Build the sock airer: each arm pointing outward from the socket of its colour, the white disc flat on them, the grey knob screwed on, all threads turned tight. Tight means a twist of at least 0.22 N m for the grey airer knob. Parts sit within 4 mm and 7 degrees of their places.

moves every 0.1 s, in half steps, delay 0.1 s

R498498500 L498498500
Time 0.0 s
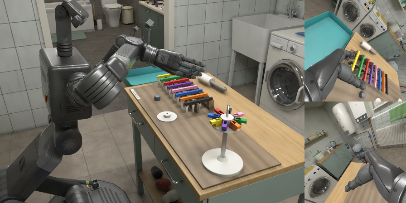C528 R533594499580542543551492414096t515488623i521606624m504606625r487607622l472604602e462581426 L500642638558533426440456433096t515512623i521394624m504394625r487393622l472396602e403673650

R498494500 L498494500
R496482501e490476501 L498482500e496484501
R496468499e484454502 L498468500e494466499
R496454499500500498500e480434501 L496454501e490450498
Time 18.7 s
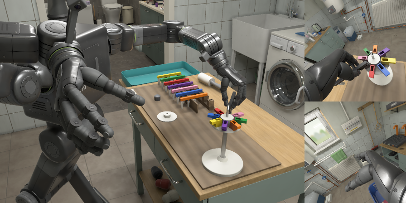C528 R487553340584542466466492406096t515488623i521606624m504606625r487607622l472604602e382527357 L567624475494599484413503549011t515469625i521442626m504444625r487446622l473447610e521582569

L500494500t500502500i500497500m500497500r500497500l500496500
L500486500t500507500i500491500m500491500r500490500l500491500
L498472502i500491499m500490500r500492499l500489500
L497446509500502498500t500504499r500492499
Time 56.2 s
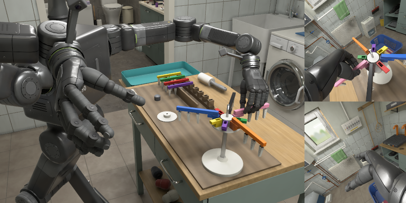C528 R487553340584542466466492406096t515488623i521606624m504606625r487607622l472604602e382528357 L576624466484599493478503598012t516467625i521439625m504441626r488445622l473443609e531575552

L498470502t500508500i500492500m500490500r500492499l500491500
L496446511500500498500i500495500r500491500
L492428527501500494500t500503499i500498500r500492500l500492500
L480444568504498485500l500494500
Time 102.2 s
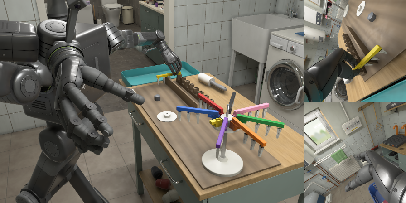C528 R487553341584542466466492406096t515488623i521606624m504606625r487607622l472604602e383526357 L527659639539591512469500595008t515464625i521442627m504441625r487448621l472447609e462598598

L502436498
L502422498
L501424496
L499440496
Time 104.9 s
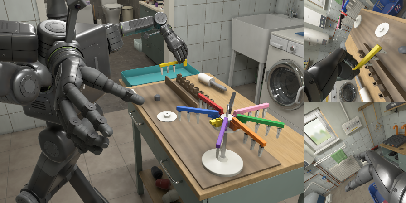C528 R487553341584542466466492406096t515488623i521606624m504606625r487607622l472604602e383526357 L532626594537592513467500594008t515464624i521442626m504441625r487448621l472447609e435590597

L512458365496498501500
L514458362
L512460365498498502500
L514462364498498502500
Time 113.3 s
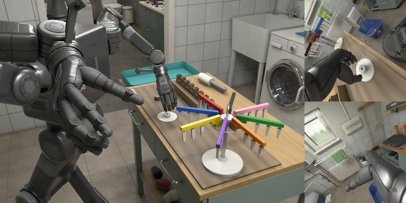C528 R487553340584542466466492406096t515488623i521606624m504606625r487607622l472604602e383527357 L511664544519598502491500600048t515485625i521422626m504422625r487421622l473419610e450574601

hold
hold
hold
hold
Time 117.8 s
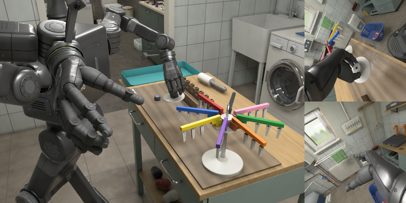C528 R487553340584542466466492406096t515488623i521606624m504606625r487607622l472604602e383526357 L522635526526597498504501600025t515475624i521434626m504436625r487442622l472439609e460573601

L553404407501522494500
L554406405501522494500
L558412398501522496500
L559416396502524500500
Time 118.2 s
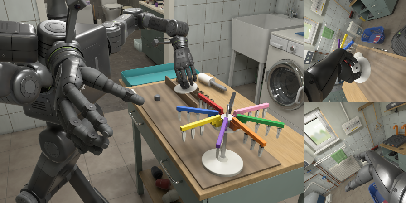C528 R487553340584542466466492406096t515488623i521606624m504606625r487607622l472604602e382526357 L532616508529595495520499598025t515475624i521434626m504436625r487442622l472439609e487574595

L563424392503524504500t500488498i500510498
L564434387503526508500e640482398
L567446381504528512500e632472381
L571460378504528516500e623474360
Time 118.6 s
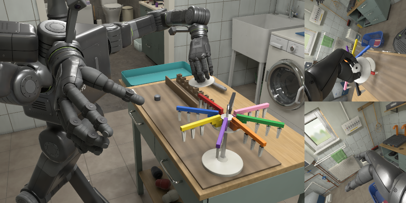C528 R487553340584542466466492406096t515488623i521606624m504606625r487607622l472604602e382526357 L544602487525597492536499593025t514475625i521434626m504436625r487442622l472439609e515571576

L571476378505528519500e605484353
L567492383505528519500e586490348
L555516407502522516500
L530548447501512508500
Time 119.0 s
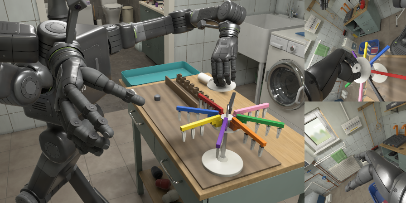C528 R487553340584542466466492406096t515488623i521606624m504606625r487607622l472604602e382527357 L557598463510599492554502584025t514475625i521434626m504436625r487442622l472439610e533569548

L511560482t502487497
L502548500
L499526504498500500500
L499512504
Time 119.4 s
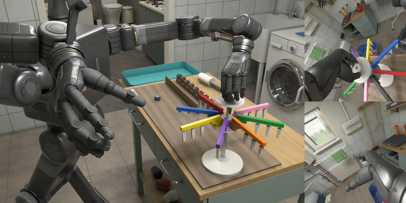C528 R487553340584542466466492406096t515488623i521606624m504606625r487607622l472604602e382527357 L560608458507599492556503583025t514475625i521434626m504436625r487442622l472439610e534573545

hold
L500498500
hold
hold
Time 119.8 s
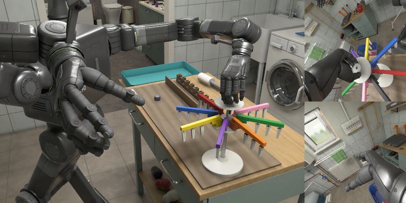C528 R487553340584542466466492406096t515488623i521606624m504606625r487607622l472604602e382527357 L560609458507599492556503582025t514475625i521434626m504436625r487442622l472439609e534574545

hold
L499498504
L497498505
hold
hold
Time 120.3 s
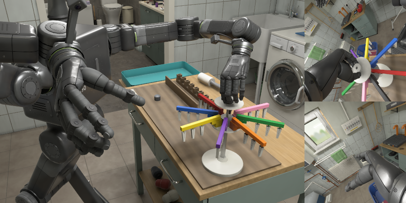C528 R487553340584542466466492406096t515488623i521606624m504606625r487607622l472604602e382527357 L560609459507599491556503583025t514475625i521434626m504436625r487442622l472439610e534574546

hold
L500500500504500501500
L500502498506500501500
L499506496
L500508498
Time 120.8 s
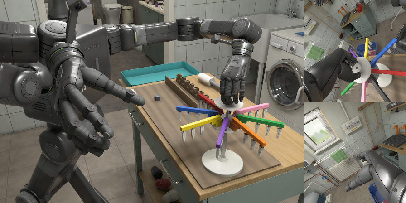C528 R487553340584542466466492406096t515488623i521606624m504606625r487607622l472604602e382527357 L560610459506600494556501583025t514475625i521434626m504436625r487442622l472439610e534573544

L498512502
L498514502
L498520502t502487497i499510497m501503499
L500522502
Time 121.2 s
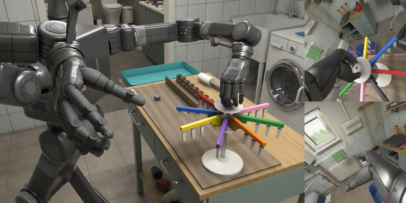C528 R487553340584542466466492406096t515488623i521606624m504606625r487607622l472604602e382527357 L560613458506600494556501583025t515475625i521434626m504436625r487442622l472439610e534575544

L500522502
L498520500
L498520500e500504500
L500514502e500500500
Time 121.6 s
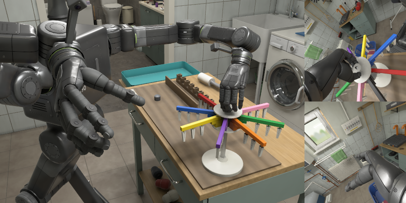C528 R487553340584542466466492406096t515488623i521606624m504606625r487607622l472604602e382527357 L559618458506600494556501583025t515475625i521434626m505436625r487442622l472439610e534577545

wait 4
Lt501493499i500505499m500501500
L498498502t500501500i500501500m500501500
L498496502i500499500m500499500r500499500l500499500
Lt500501500i500498500m500498500r500498500l500498500
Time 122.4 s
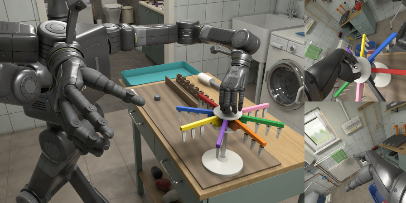C528 R487553340584542466466492406096t515488623i521606624m504606625r487607622l472604602e382526357 L560618459506600494556501583027t515477625i521433626m505436625r487441622l472439610e534577545

Lt500502500i500498500m500497500r500497500l500497500
L500494500t500503500i500497500m500497500r500496500l500496500
L500486500t500507500i500493500m500492500r500491500l500491500
L498472502t500507499i500491499m500490500r500487500l500488500
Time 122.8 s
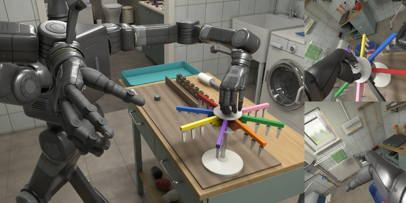C528 R487553340584542466466492406096t515488623i521606624m504606625r487607622l472604602e382526357 L560617459506600494556501583035t515480625i521429626m505431625r487436622l472434610e534576545

L496446511500496500500t500504499l500488500
L492428526500488498500t500497500i500501500m499500500r500495500l500495500
L482446565499468492500t500501500i500498500m500497500r500494500l500494500
L469482606498448488500m500497500e431486636
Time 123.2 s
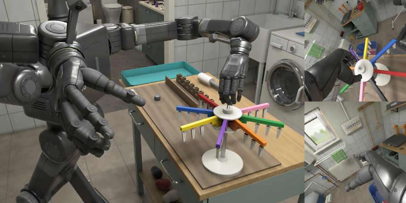C528 R487553340584542466466492406096t515488623i521606624m504606625r487607622l472604602e382526357 L558607464509599495548500588043t515482625i521424626m504425625r487425622l472423610e531572552

L461508631496436484500
L460516635494434485500i500499500
L459518634492436485500
L459522630490436485500
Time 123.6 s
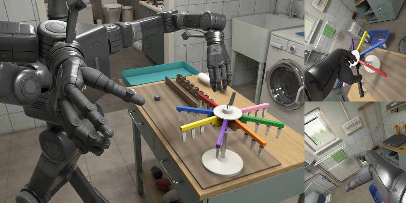C528 R487553341584542466466492406096t515488623i521606624m504606625r487607622l472604602e382527357 L552609490521598498506501600048t515485624i521421626m504421625r487422622l472419610e509573582

L458524626488438488500
L456528624489438492500
L452532623487440496500e321508559
L449538621486440498500e316510540
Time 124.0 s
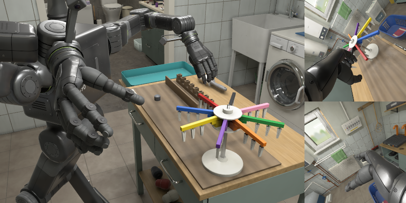C528 R487553340584542466466492406096t515488623i521606624m504606625r487607622l472604602e382527357 L543615515529596500464510593049t515485624i521421626m504421625r487422622l472419610e475574599

L447542619484442500500e318508515
L447544617484442504500e322502498
L444550614487444508500e336500482
Re499506496 L444552610487446510500e352500468
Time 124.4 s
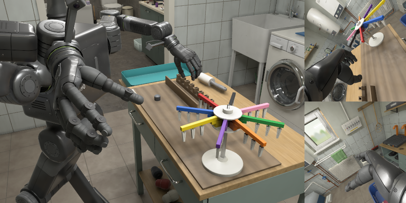C528 R487553341584542466466492406096t515488623i521606624m504606625r487607622l472604602e383526357 L532624539527596501431519570049t515485624i521421626m504421625r487422622l472419610e440576600

L439554608488446514500e370500459
L439556606488446516500e391476458
L438556602491448518500e424436463
L442554598492452517500e474380474
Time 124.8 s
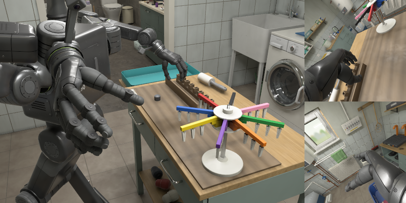C528 R487553340584542466466492406096t515488623i521606624m504606625r487607622l472604602e383527357 L519635560517599500409516539049t515485624i521421626m504421625r487422622l472419610e419571592

L442556598494452517500e509362480
L442556598494450517500e522390485
L443562593496450517500e511452490
L446568587496454515500e496502499
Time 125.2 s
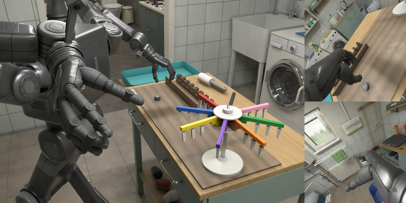C528 R487553340584542466466492406096t515488623i521606624m504606625r487607622l472604602e383527357 L507646579506600500400506506049t515485624i521421626m504421625r487422622l472419610e421550589

L461574562498468510500e489542508
L479576534501482506500e488570512
L496564511e487572510
L502542502e493550505
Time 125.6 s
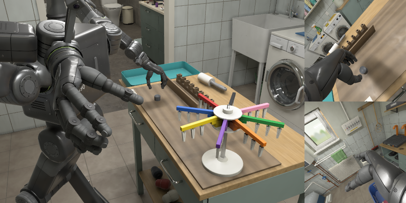C528 R487553341584542466466492406096t515488623i521606624m504606625r487607622l472604602e383527357 L501661588501600500400501491049t515485624i521421626m504421625r487422622l472419610e419561591

L504518497500500502500e498524502
hold
L502500498
hold
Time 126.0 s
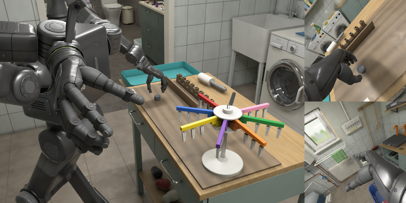C528 R487553340584542466466492406096t515488623i521606624m504606625r487607622l472604602e383527357 L501663588500600500400500491049t515485624i521421626m504421625r487422622l472419610e419564592

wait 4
L504498497
hold
hold
hold
L502518498t500498500i500501500m500501500r500501500l500501500
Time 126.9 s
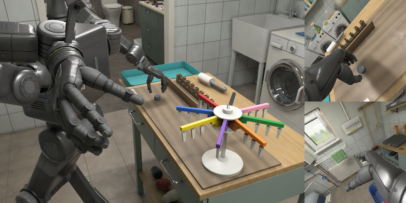C528 R487553340584542466466492406096t515488623i521606624m504606625r487607622l472604602e383527357 L501664588500600500400500491049t515485624i521421626m504421625r487422622l472419610e419565592

L504538499t501493500i500504500m500502500r500506500l500506499
L504542499t500495500i500505500m500505500l500503500
L502530500t500495500i500506500m500505500r500506500l500504500
L502518500t500496500i500506500m500505500r500506500l500505500
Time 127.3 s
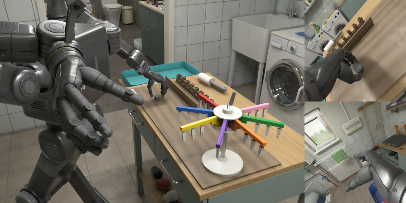C528 R487553340584542466466492406096t515488623i521606624m504606625r487607622l472604602e383527357 L502671588500600500400500491039t515480624i521426626m504426625r487427622l472423609e419572592

L502508500i500506500m500505500r500506500l500504500
Lt500496500i500506500m500505500r500506500l500504500
L502500498t500496500i500506500m500505500r500506500l500505500
Lt500501500i500501500m500505500r500506500
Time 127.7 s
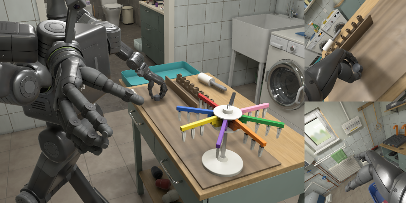C528 R487553340584542466466492406096t515488623i521606624m504606625r487607622l472604602e383527357 L502672588500600500400500491030t515477625i521432626m504432625r487435622l472429609e419573592

Lm500505500r500506500l500505500
Lm500502500r500506499l500506500
L502498500t500492499i500505499m500500499r500501499
L502492500t500487497i500507498
